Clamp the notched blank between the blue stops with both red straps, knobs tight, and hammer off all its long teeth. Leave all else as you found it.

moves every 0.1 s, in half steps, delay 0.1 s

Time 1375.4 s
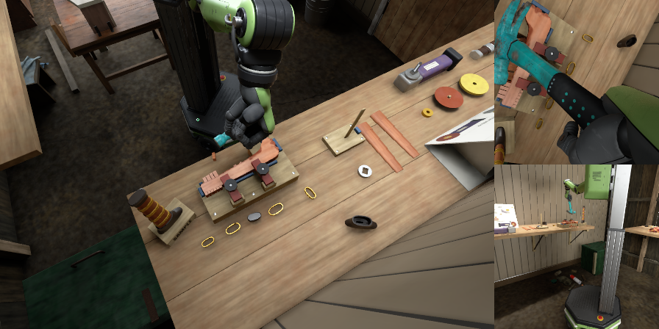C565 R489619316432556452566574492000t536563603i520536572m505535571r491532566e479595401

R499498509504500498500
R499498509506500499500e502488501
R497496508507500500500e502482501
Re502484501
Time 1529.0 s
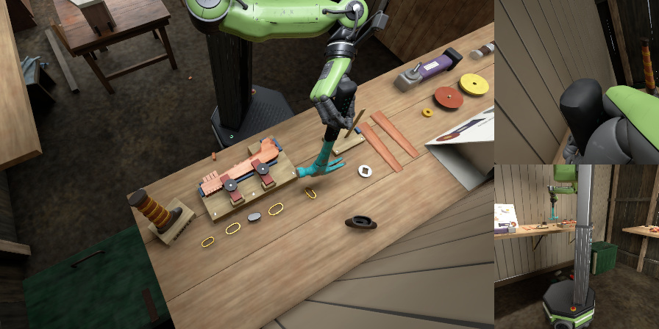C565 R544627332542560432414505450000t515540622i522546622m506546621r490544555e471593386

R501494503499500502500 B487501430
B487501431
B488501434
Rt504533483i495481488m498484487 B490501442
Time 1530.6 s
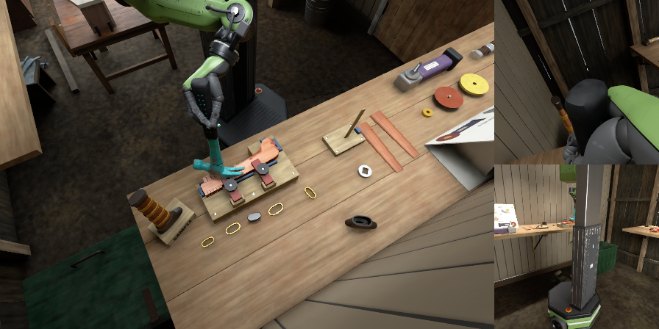C565 R479627334517561422402504482000t515539622i522545622m506544621r490544555e431593407

R549510518506478493500
R568516526508468489500
R580518529508462489500
R584518529506458489500
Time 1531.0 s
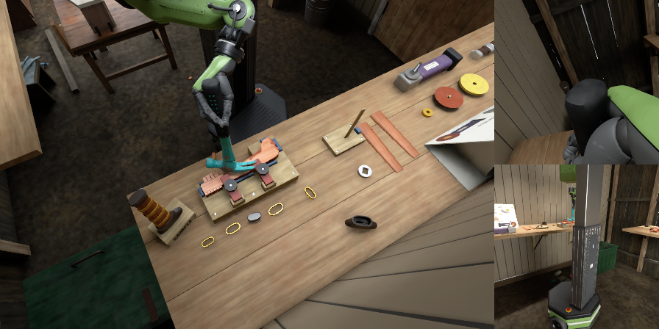C565 R487629337530562428405509469000t515539622i522545622m506544621r490544555e431596409

R586524528506454489500
R590532520506452489500t506537478i496486492m498485491
R597538515505452487500
R601542516503452484500
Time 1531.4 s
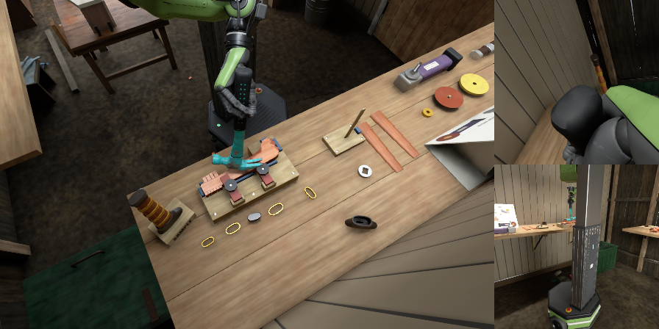C565 R505630345554562444422513439000t514541622i523546623m508552624r490545556e432600413

R602548519502452480500
R600550522501454474500m495476487
R591552525500458471500
R580556527497458473500t511534481
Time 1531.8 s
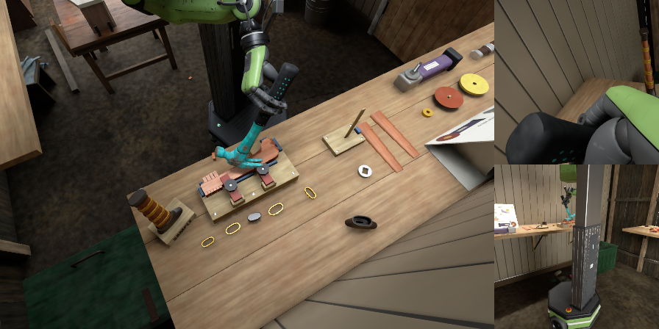C565 R523633351570560461442516420000t509542621i524548623m509558626r491543553e437609418

R571560533493456476500
R558572534488458481500
R546584534487462485500i493479489
R532588533488472487500i493480490
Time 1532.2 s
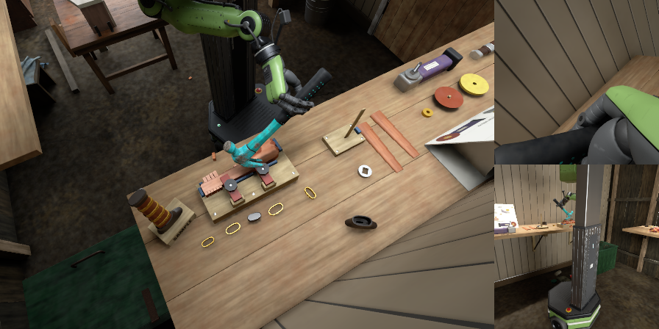C565 R540642359584550482473511405000t505545619i525552624m509555624r490541547e445622431

R514586529494480489500
R498566520500488488500
hold
hold
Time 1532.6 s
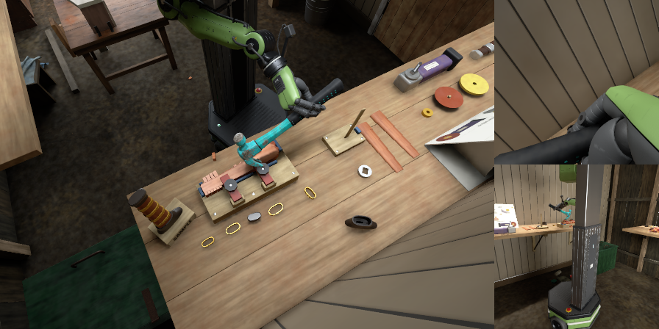C565 R548650363586550487483503401000t502545619i525555626m510555624r490541546e451627436

hold
R473526513507496487500
R477514514506496489500
R480502516506496489500
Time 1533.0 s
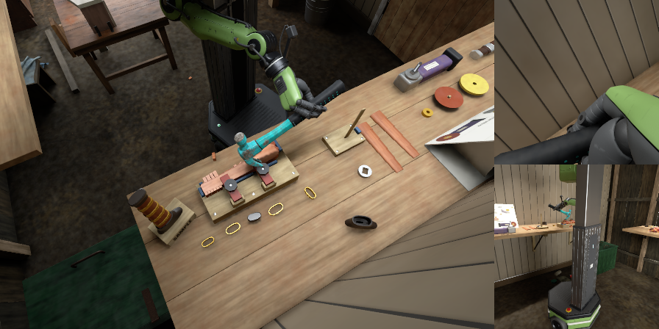C565 R548650362585551486482503402000t502545619i525555626m510555624r490541546e452627436

R488492520504496491500
R496484522501496494500
R503476523
R508474520498498498500
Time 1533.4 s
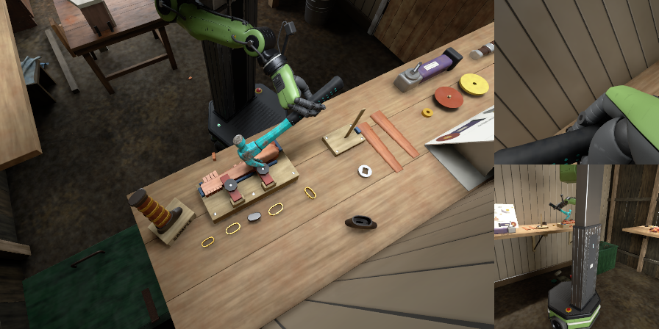C565 R547646362586550487482504402000t504546619i526554625m509556624r491541547e449626436

R508476512498498502500t514529483i492477489
R503482505
Rt511526486
Rm495473485
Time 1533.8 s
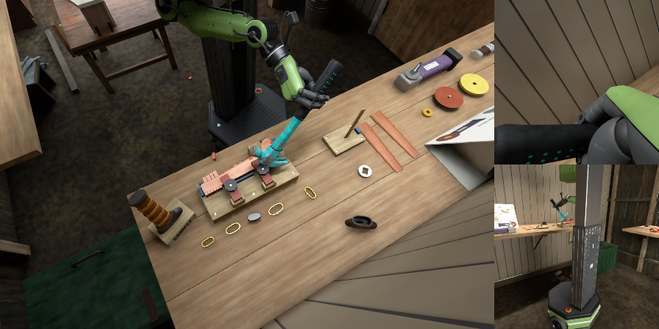C565 R548643365586549487483505402000t507549618i526553625m509557625r491541549e449626436

R500494498497500505500
Rt510524487i493480491
R501494496495500505500
R501492496
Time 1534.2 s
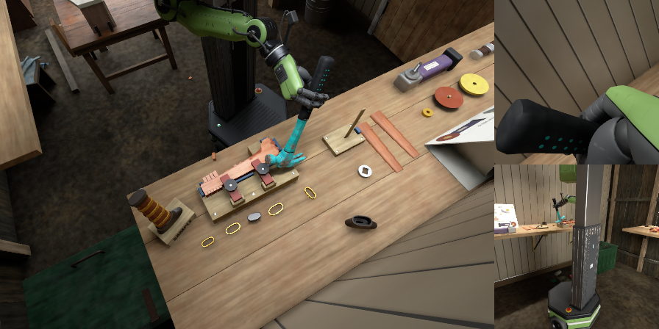C565 R548643365586549488483505402000t507550618i525552624m508557626r491541549e449626436

R504482501500504500500t509523487m495473484
R507472506506508493500
R508464510510512490500
R506466511511512488500t508522488
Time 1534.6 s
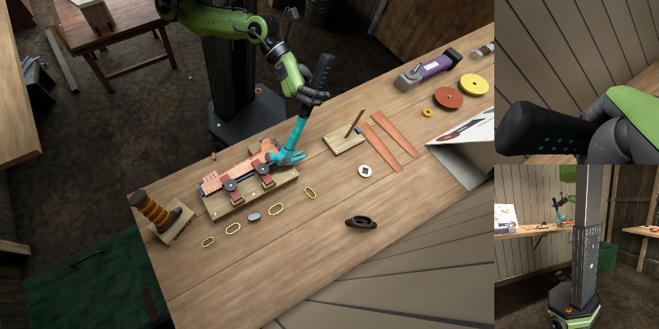C565 R548640366588546487480510403000t506550618i525552624m509556625r491541549e450627436

R504472511511512488500i493481492
R504484509513512488500
R504492509513510488500
R506498511513510488500
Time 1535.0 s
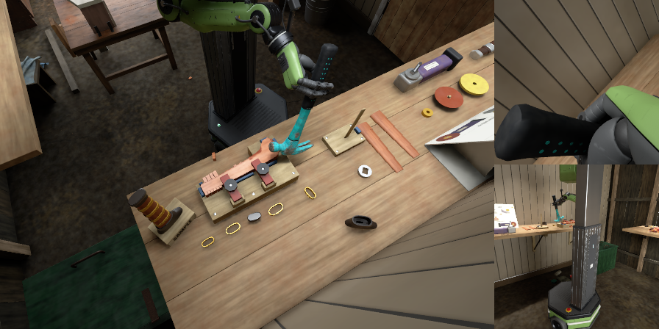C565 R550636369591539484474524407000t505549618i526552625m509556625r491541549e451628438

R504506511513510488500t507522488
R504514511515510489500m495474485
R502520511515510489500
R502524511515510489500
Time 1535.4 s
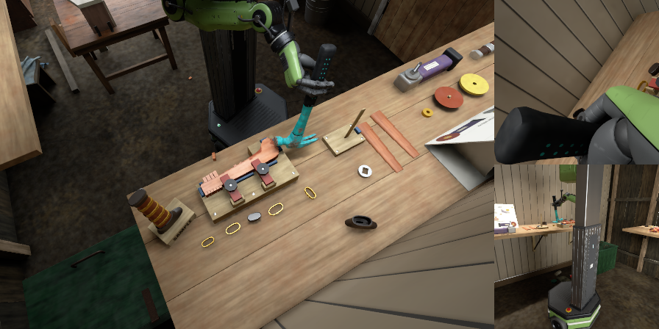C565 R551638372593531482470537412000t505550617i526552625m509556625r491541549e453630443

R504526511515510489500t507521489i493482491
R502528511512508490500
R501516506507506495500
R500504502
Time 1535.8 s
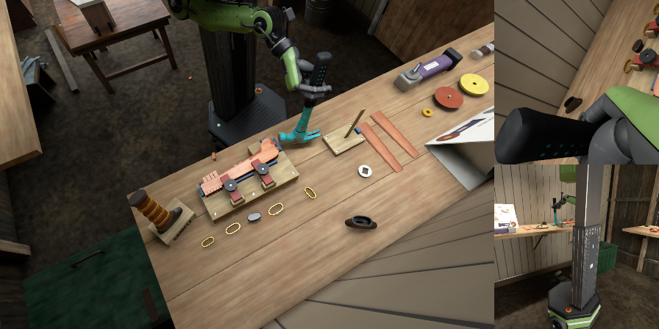C565 R552644374595525479469549419000t504550617i524552624m509557625r492541549e455632447

hold
R498496500498500502500t506520490m495473484
hold
R500496500
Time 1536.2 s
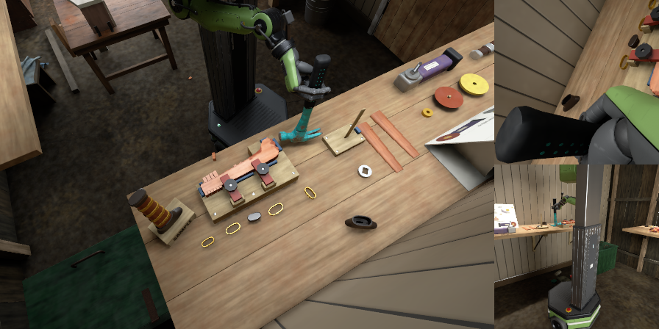C565 R552644374595525479469550419000t504550617i523552624m509557625r492542549e455632447

R500498500500502500500
R499500496502504498500
R496502491505506497500t505519490i496483493m495473483
R495502487505508495500
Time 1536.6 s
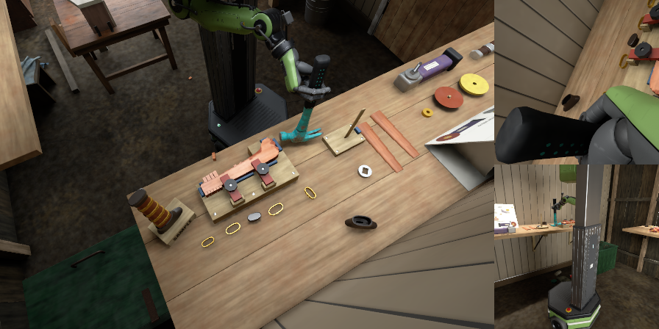C565 R551645373595524478469552420000t504550618i523552624m509557625r492542549e455632447

R495502487507508493500
R495504487507508493500
R494506489507508493500
R493508493505506495500
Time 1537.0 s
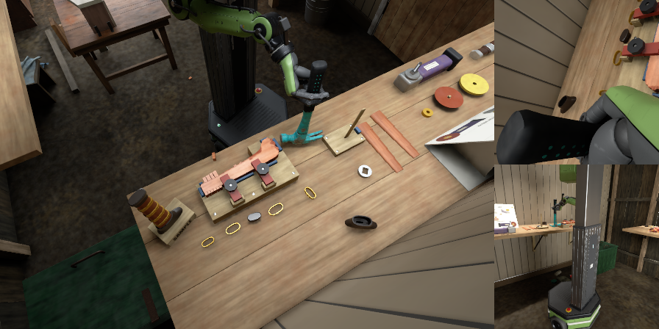C565 R550646370595520474467558425000t502550617i523553625m508556625r492542549e455631446

R495510495
R494512499500500498500
R494510501
R496506501
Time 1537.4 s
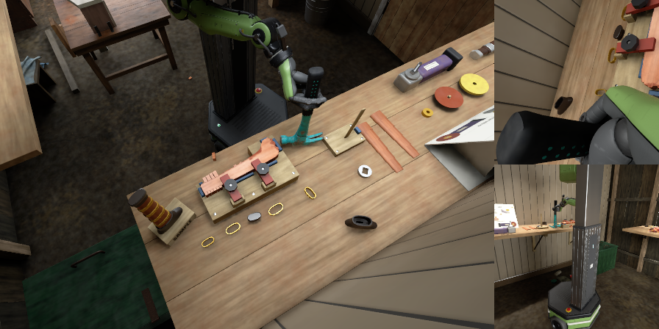C565 R549648369595517473468561427000t502550617i523553625m508556625r492542549e454631446

Rt506518491m495472483
hold
hold
R501500496502504500500
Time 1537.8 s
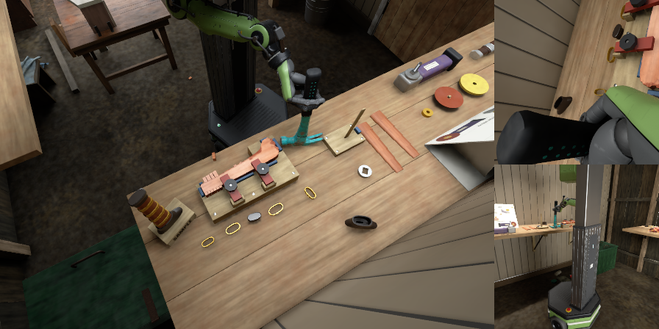C565 R549649369595517473468561427000t502550617i523553625m508556625r492541549e454631446

R500500492504506501500
R500500490506506501500
R500500488504506501500
R502500488504506501500
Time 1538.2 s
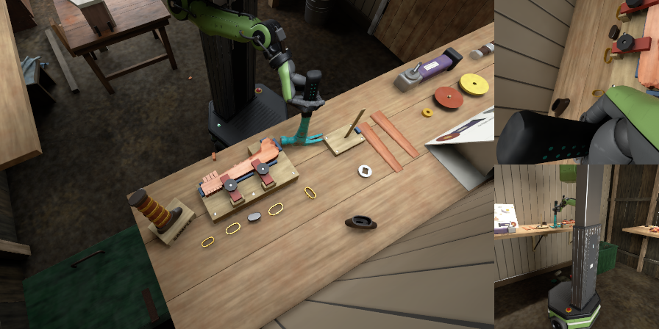C565 R549649367594518470465563430000t502550617i523553625m508556625r492541549e456631445

R502502490504506499500t505514494i497487495m496478488r499501505
R501504494t502505499i499495499m498492497r500500501
Rt500499500i500501500m500501500r500501500
Rt500499500i500501500m500501500r500500501
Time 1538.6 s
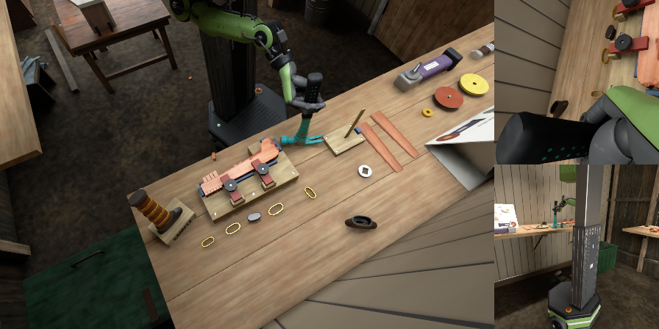C565 R549649366593518468464564432000t502548618i523554625m509558625r492541549e457631444

Rt500498499i499502499m500502499r500500501
Rt500497500i500503499m500503499
Rt506484504i500511499m500508499r499499506
Rt509484506i500513500m498508500r498501512
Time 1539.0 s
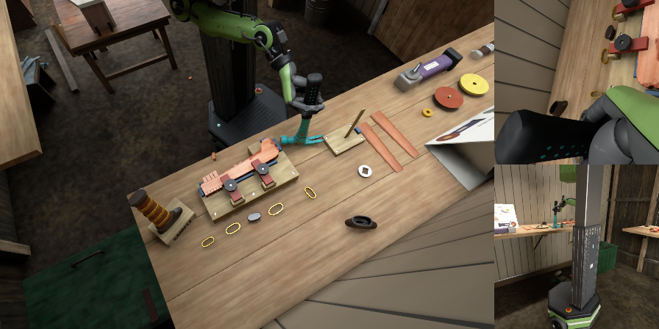C565 R549650366593518468464565433004t503542619i523559624m509563625r492541550e457631444

R500500500t510487505i500508501m497507500r498501514
Rt507493503i501501501m497503500r499500513
Rm496498500r499501515
Rm496494500r499503513
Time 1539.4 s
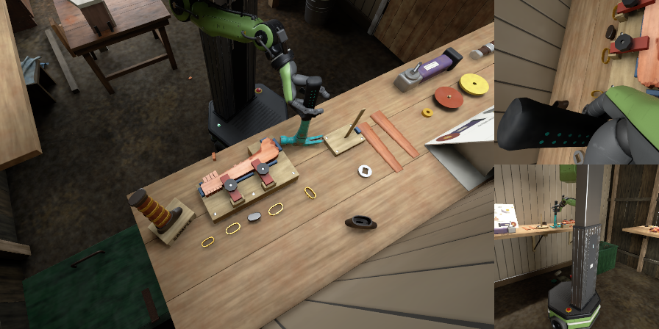C565 R549649366593518468464564432028t513529624i524570626m508574625r491538562e457631444

Rt501499500i499495500m496492499r498505511
Rm496489498r498506511
Ri498493499m496486498r498507511
Ri498491499m495484497r498508511
Ri498490499m495483497r498509510
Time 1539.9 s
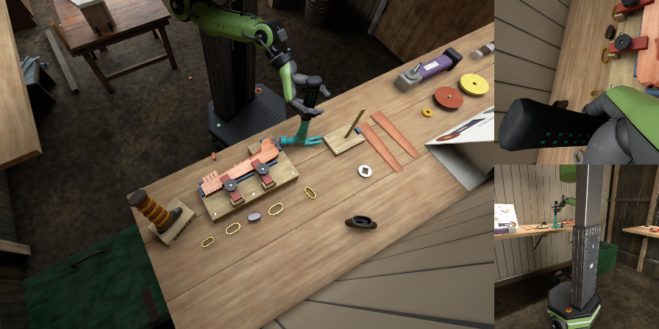C565 R549649366593518468464565433031t514528624i525571626m508576627r491535567e457632444

Rm495481496
R499506496500500500500i498490498m496479495r498510509
Ri498489498m496477495r497510509
Ri498489498m496476494r497511510
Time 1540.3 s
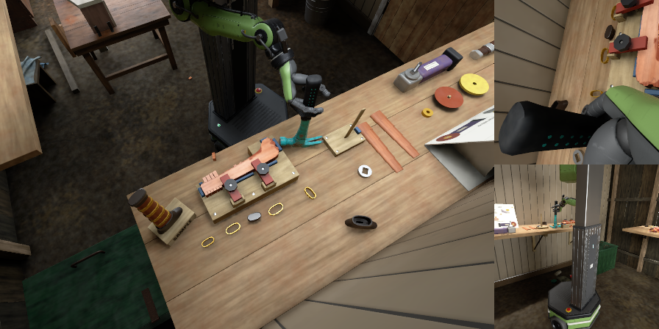C565 R549649367593518468464565433029t514528624i524568626m508575626r491536565e457632444

Rm496475493r497511510
Rm496473493r497512510
Ri498490498m496472492r497512509
Rm496471491
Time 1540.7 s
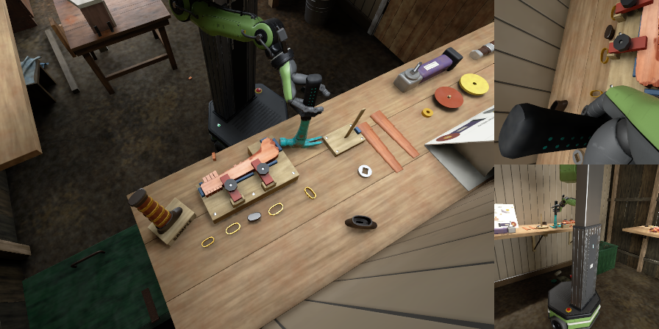C565 R549649367593518468464565433028t514528624i524567625m508575627r491539563e457632444

Rm496470490
Rm497468489
hold
hold
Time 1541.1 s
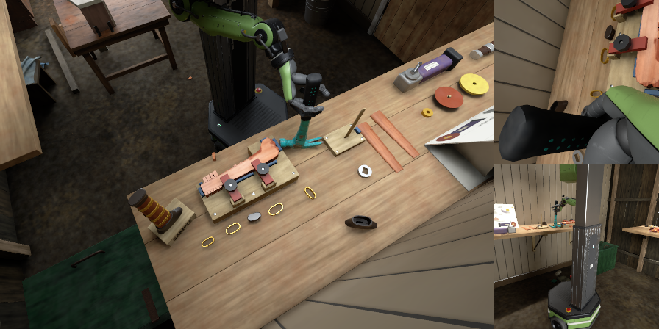C565 R549649367593518468464565433026t514528624i524565625m509572626r491540562e457632444

hold
Ri499494499r497509512
R500506490
Ri499496499r497509512
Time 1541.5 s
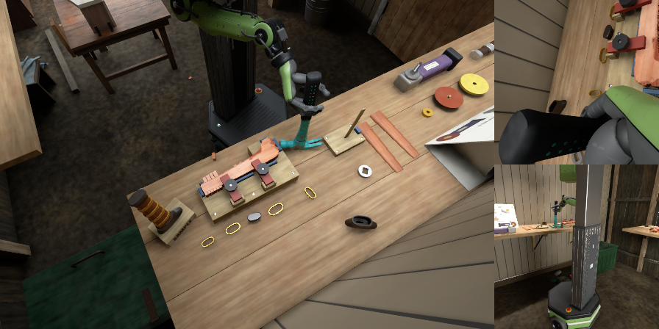C565 R549649367593518467464565433025t514528624i524564625m510571626r490539563e457632444

Rr497509512
Ri498496500
Ri498497500
Ri498497500r498510512
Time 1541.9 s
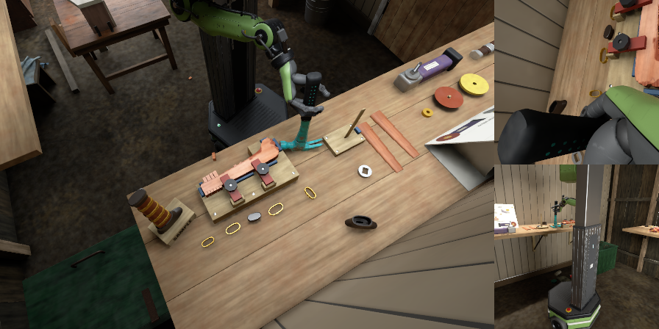C565 R549649367593518468464565433026t514528624i524565625m510571626r490538563e457632444

hold
hold
R500502498498498500500i497496499
R500500500496496499500t501495500i497501499m493474491
R500500500496496499500t501487500i497511499m491483493
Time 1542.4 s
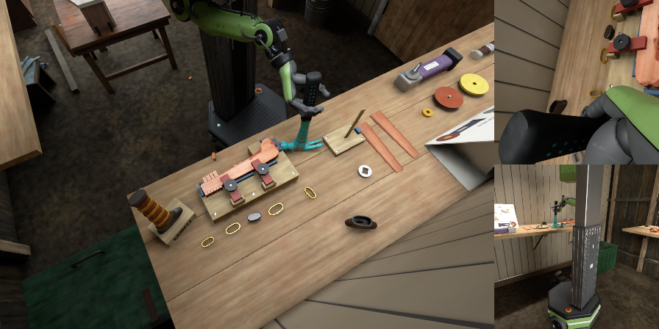C565 R549649367593518468464564432028t515526624i523566625m510573626r490539564e457632444

Ri497513499m492484493r498509510
Rt500492500i498512500m492482494r498509510
Ri499508500m492480494
Ri499505500m493479495
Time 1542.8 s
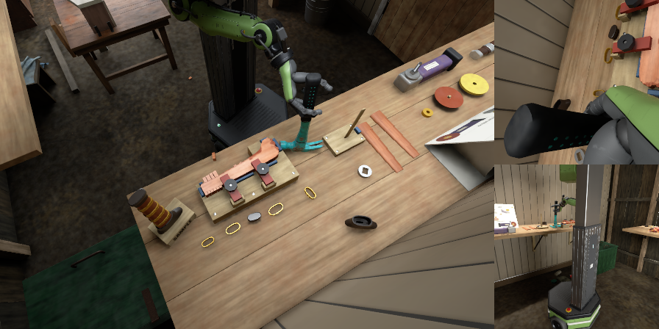C565 R550648367594517469465563431050t515515624i521581625m508580625r490541567e456631444

Rm493478495
Ri502498500
Rr497507508
Ri501497501
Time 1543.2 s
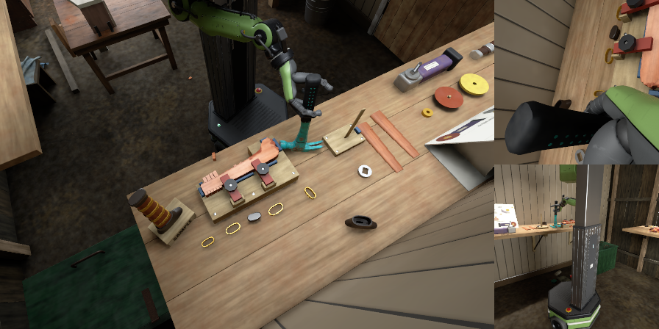C565 R549648367594517469465563430052t515514624i522582625m508580624r490541567e456631444

Ri501498501r497507507
Rm493477496
Ri501498500
Rr498506507
hold
Rm493476495
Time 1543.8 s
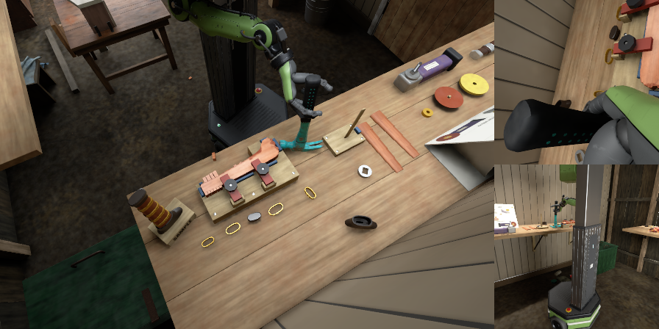C565 R549648366594517469465563430051t515514624i524580626m508581625r490541567e456631444

hold
Rm493475495
Ri500498500
Rr498506506
hold
Rm493475495r498505506
Rm493475495
Rm493475495
Rr497505507
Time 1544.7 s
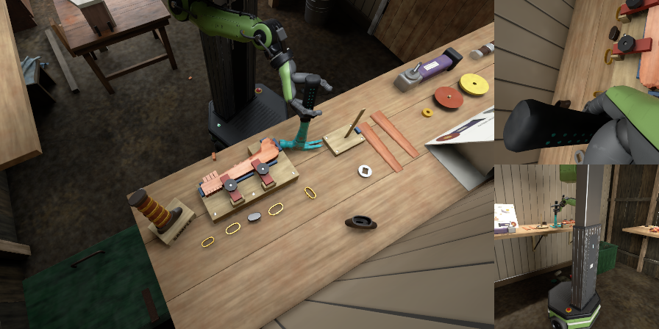C565 R549648366593517469465563431050t515514624i524579626m508580625r490540566e456631444

hold
hold
Ri499500499
Rr498506506
Rm493475495
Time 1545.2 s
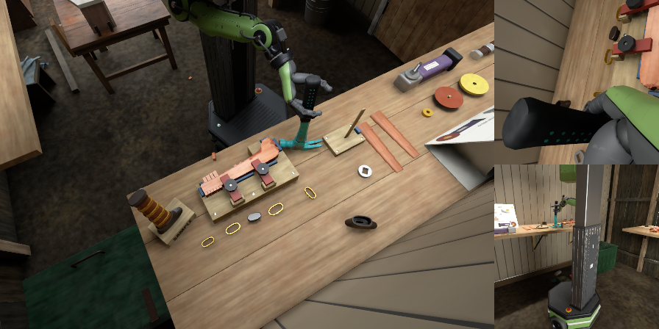C565 R549648366593517469465563430050t515514624i523579625m508580625r490540566e456631444

hold
Rm493474494
Ri500500501
hold
Ri500500501
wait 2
Ri500499500
Rm494474494r498506507
hold
